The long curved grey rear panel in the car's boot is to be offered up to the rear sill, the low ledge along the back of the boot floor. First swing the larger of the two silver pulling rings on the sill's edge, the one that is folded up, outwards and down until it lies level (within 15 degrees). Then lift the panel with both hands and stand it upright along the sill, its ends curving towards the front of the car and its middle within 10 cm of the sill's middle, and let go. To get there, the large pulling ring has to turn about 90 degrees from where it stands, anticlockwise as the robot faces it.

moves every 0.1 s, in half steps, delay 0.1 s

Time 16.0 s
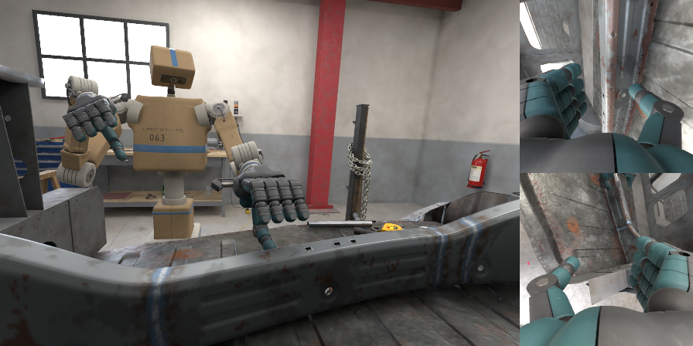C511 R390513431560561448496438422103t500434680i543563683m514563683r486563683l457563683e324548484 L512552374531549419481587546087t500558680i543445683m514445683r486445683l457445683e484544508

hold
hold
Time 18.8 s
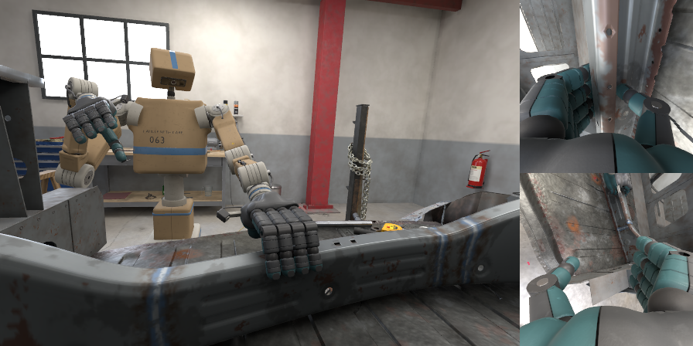C511 R390513431560561448496438422103t500434680i543563683m514563683r486563683l457563683e324548484 L518564358530550419481586547027t500531680i543478683m514478683r486478683l457478683e480529494

Lt500495500i500505500m500505500r500505500l500505500
Lt500495500i500499500m500499500r500505500l500505500
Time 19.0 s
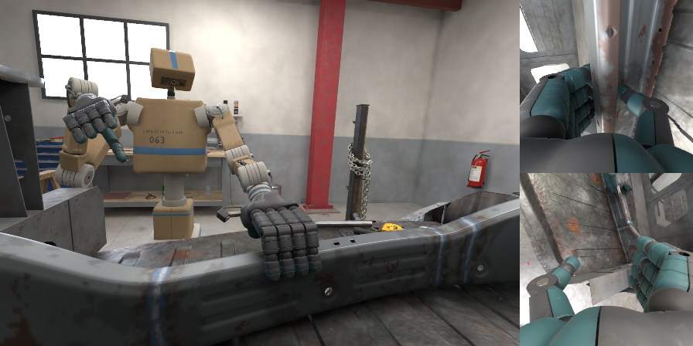C511 R390513431560561448496438422103t500434680i543563683m514563683r486563683l457563683e324548484 L518564358530550419481586547022t500528680i543481684m514481684r486481684l457481684e480529494

Lt500501500m500499500r500502500l500505500
Lr500501500l500506500
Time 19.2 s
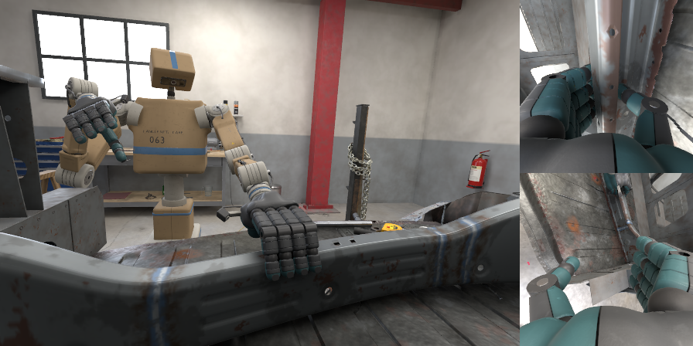C511 R390513431560561448496438422103t500434680i543563683m514563683r486563683l457563683e324548484 L518563358530551419481586547021t500528681i543481684m514481684r486481684l457481684e480529494

Lt500501500
hold
hold
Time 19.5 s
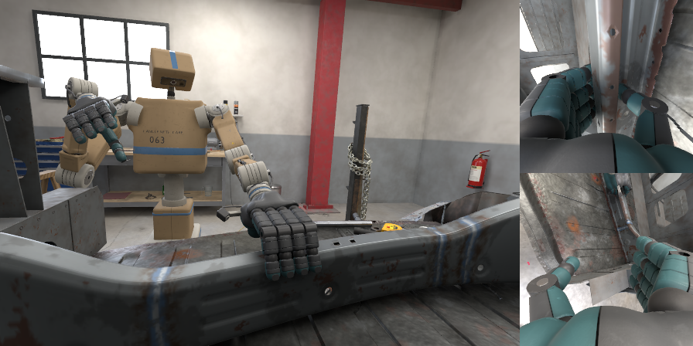C511 R390514431560561448496438422103t500434680i543563683m514563683r486563683l457563683e324548484 L518563358530550419481586547022t500529681i543481684m514481684r486481684l457481684e480529494

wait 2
Lt500494498i500503499m500503499r500503499l500503499
Lt500485494i500507497m500507497r500507497l500507497
Lt500476490i500511496m500511496r500511496l500511496
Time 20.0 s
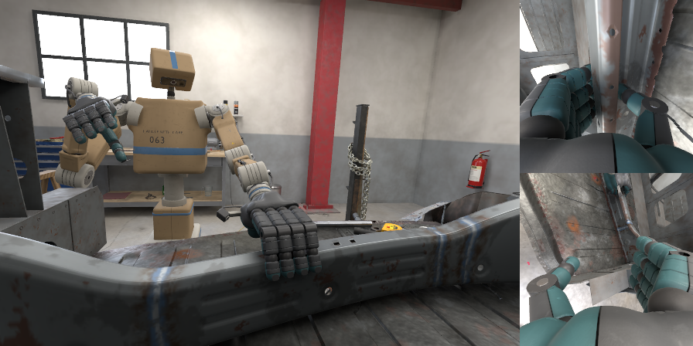C511 R390513431560561448496438422103t500434680i543563683m514563683r486563683l457563683e324548484 L518564358530550419481586547021t500528680i543481684m514481684r486481684l457481684e480529494

Lt500475490i500512496m500512496r500512496l500512496
hold
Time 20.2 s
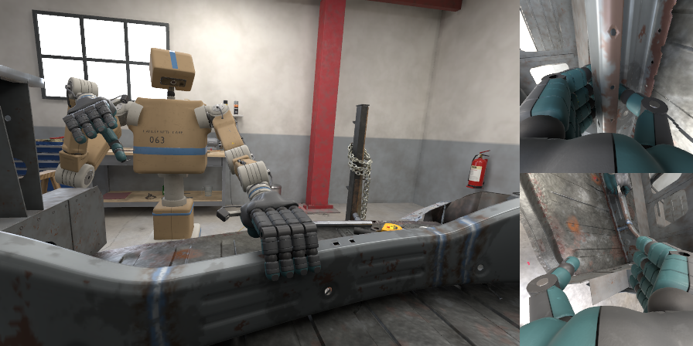C511 R390513432560561448496438422103t500434680i543563683m514563683r486563683l457563683e324548484 L518563359530551420480586547014t500523678i543483683m514483683r486483683l457483683e480529494

hold
Li500509497m500509497r500509497l500509497
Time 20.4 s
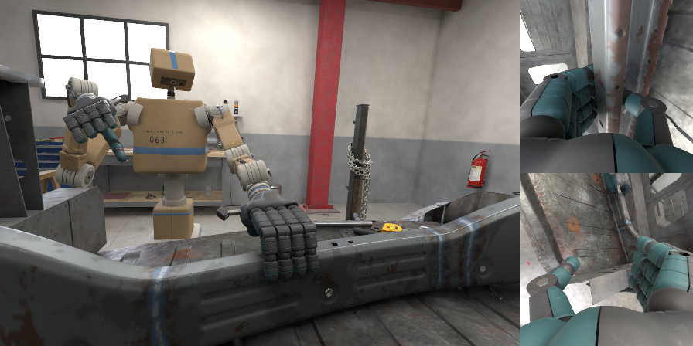C511 R390513432560561448496438422103t500434680i543563683m514563683r486563683l457563683e324548484 L518564359530552420480585548007t500519677i543486682m514486682r486486682l457486682e480528494

L501494501
L503486511494502497500
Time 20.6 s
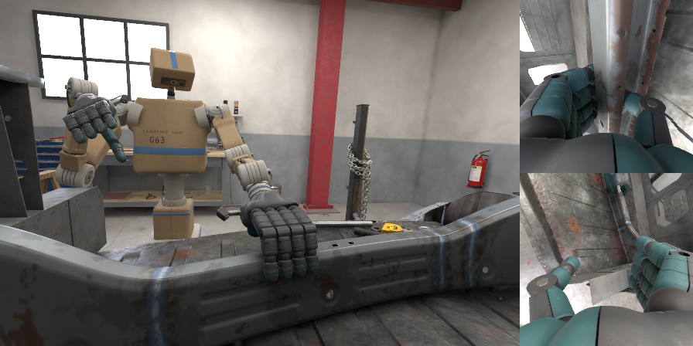C511 R390514431560561448496438422103t500434680i543563683m514563683r486563683l457563683e324548484 L518564359530552420480585548007t500519677i543486683m514486683r486486683l457486683e480528494

L507480522491504498500
L510474536490506499500
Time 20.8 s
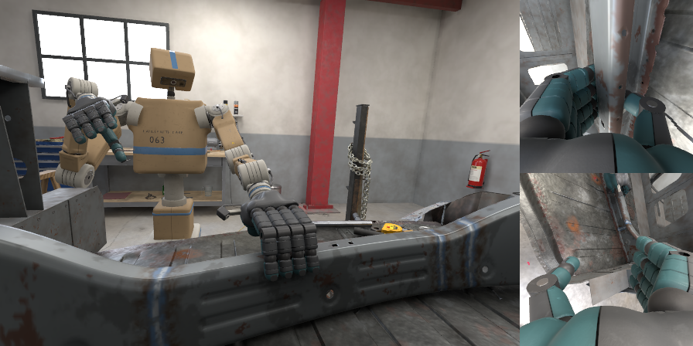C511 R390514431560561448496438422103t500434680i543563683m514563683r486563683l457563683e324548484 L518563360529552420480585548005t500518676i543488682m514488682r486488682l457488682e482532497

L514468550490510499500
L511468562491512498500t500484494i500507497m500507497r500507497l500507497
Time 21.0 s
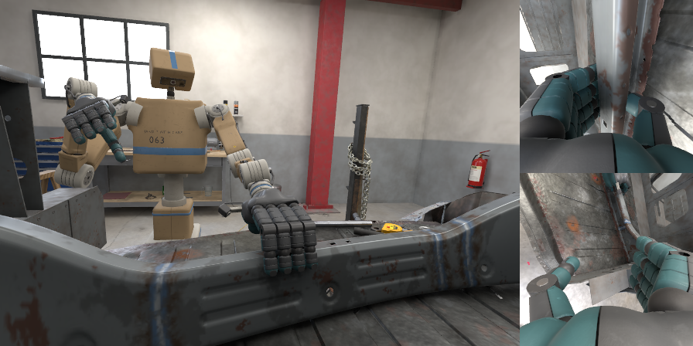C511 R390514431560561449496438422103t500434680i543563683m514563683r486563683l457563683e324548484 L519563364527551418480586547002t500517676i543489682m514489682r486489682l457489682e485537503

R497494506 L505466569494514497500
L498460571494514497500
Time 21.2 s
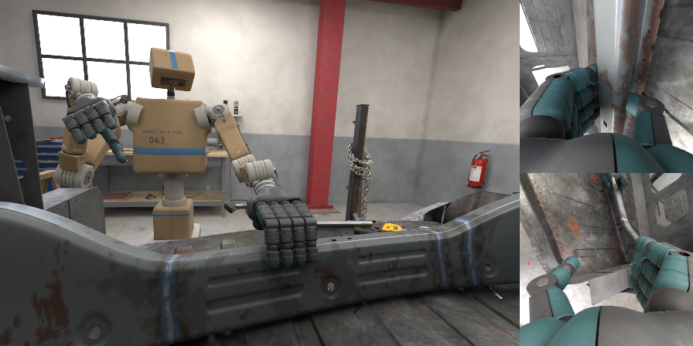C511 R390514431560561449496438422103t500434680i543563683m514563683r486563683l457563683e324548484 L520563371524550417482587547002t500517676i543489682m514489682r486489682l457489682e490543511

L496460570494512497500
R494498503 L492464566496512499500
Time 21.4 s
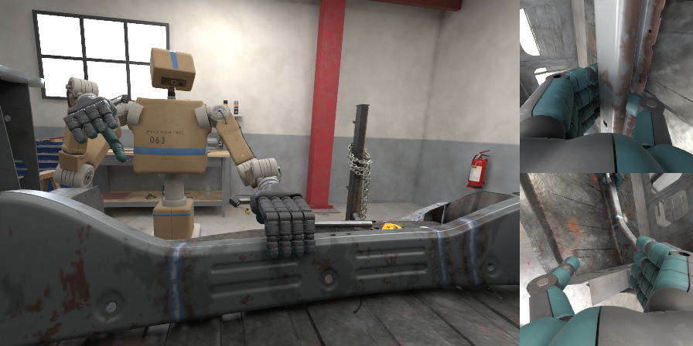C511 R390513431560561449496438422103t500434680i543563683m514563683r486563683l457563683e323548484 L520561379519550415485587547002t500517676i543489682m514489682r486489682l457489682e494547519

L492470566496510499500
L493472567496510499500
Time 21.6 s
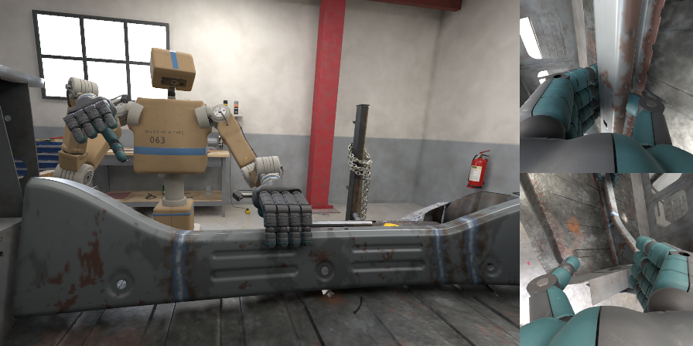C511 R390514431560561449496438422103t500434680i543563683m514563683r486563683l457563683e323548484 L519561386515549414487587548002t500517676i543489682m514489682r486489682l457489682e498549526

L496474567497508497500
L499476561497506497500
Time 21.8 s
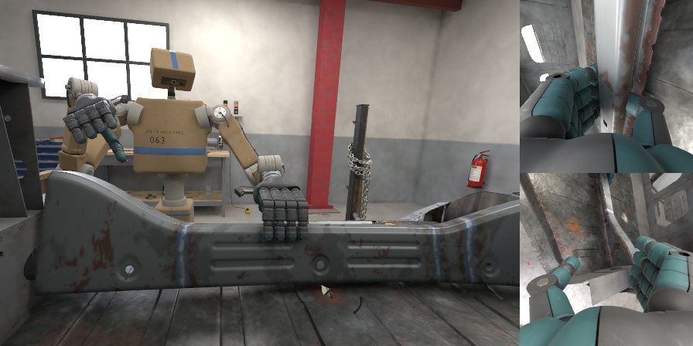C511 R390514431560561449496438422103t500434680i543563683m514563683r486563683l457563683e323548484 L518561393511549413489587548002t500517676i543489682m514489682r486489682l457489682e502550534

L498476552497506497500
L498474541497504497500
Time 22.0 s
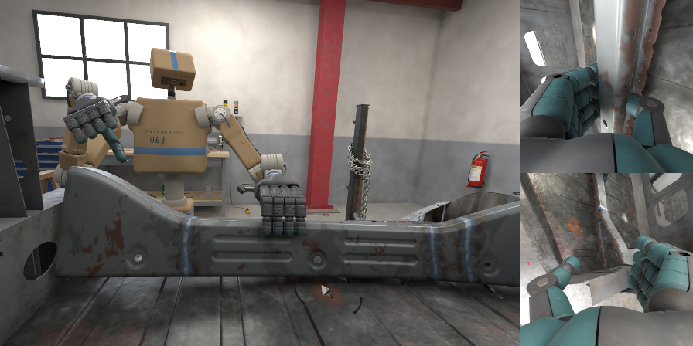C511 R390514431560561449496438422103t500434680i543563683m514563683r486563683l457563683e323548484 L518561400507549413491587548002t500517676i543489682m514489682r486489682l457489682e506550540

L497474530497502500500
L495476517
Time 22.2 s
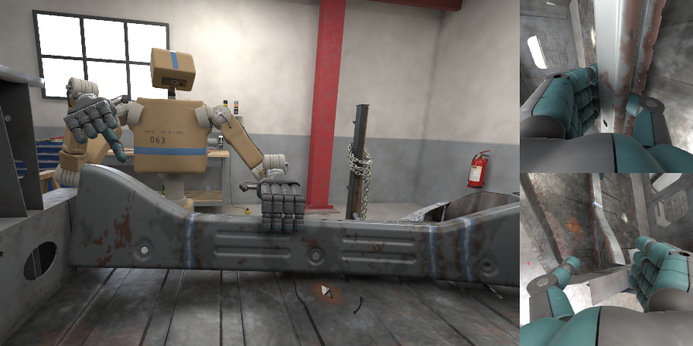C511 R390514431560561448496438422103t500434680i543563683m514563683r486563683l457563683e323548484 L518560404505548413493587548002t500517676i543489682m514489682r486489682l457489682e508550544

L495480506499494499500
hold
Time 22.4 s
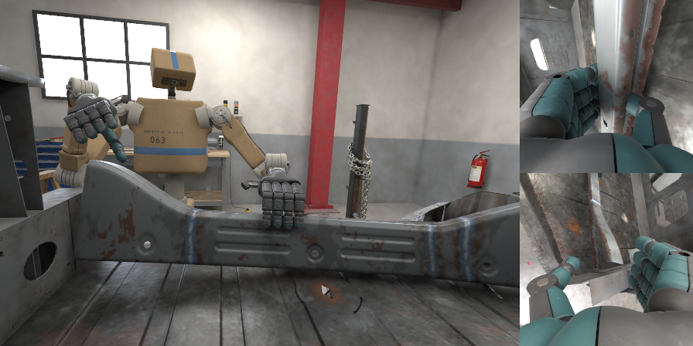C511 R390514431560561448496438422103t500434680i543563683m514563683r486563683l457563683e323548484 L518560405504548412493588548002t500517676i543489682m514489682r486489682l457489682e508550544

hold
R505506486496498507500t500503500i500497500m500497500r500497500l500497500 L497486506
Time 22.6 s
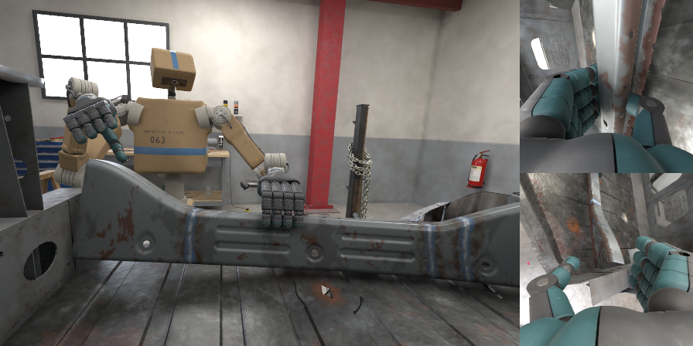C511 R390514431560561448496438422103t500434680i543563683m514563683r486563683l457563683e323548484 L518559405504548412493588547002t500517676i543489682m514489682r486489682l457489682e508550544

R513518468492496512500t500505500i500495500m500495500r500495500l500495500
R521528457491494516500t500505500i500495500m500495500r500495500l500495500
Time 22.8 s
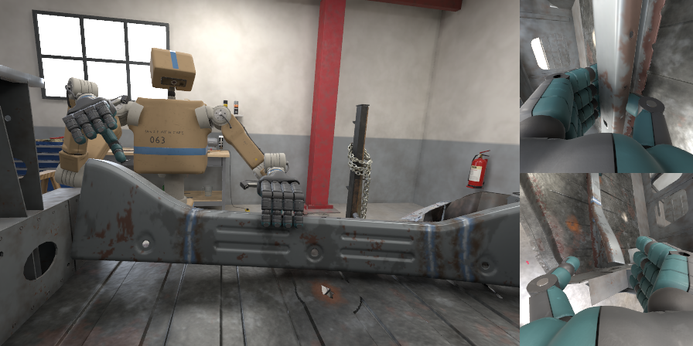C511 R391515429558562448499436423101t500434680i543562683m514562683r486562683l457562683e328549485 L518559405504547412493588547002t500517676i543489682m514489682r486489682l457489682e508550544

R519532452489496517500t500505500i500495500m500495500r500495500l500495500 L499488504501494499500
R522532452489496515500t500505500i500495500m500495500r500495500l500495500
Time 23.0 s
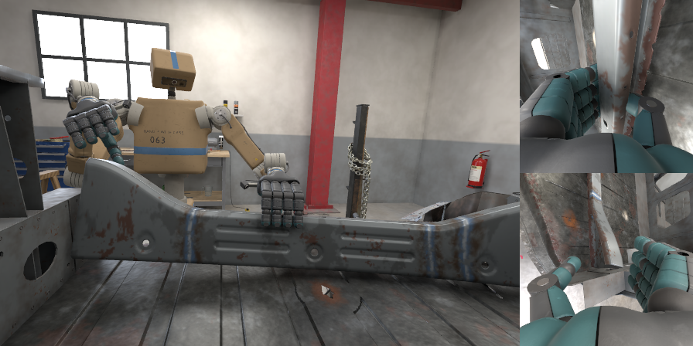C511 R394519423556564447505434425095t500437680i543558683m514558683r486558683l457558683e335550486 L518559405504548412493588547002t500517676i543489682m514489682r486489682l457489682e508550544

R523534454491496513500t500505500i500495500m500495500r500495500l500495500
R525536458493498510500t500505500i500495500m500495500r500495500l500495500
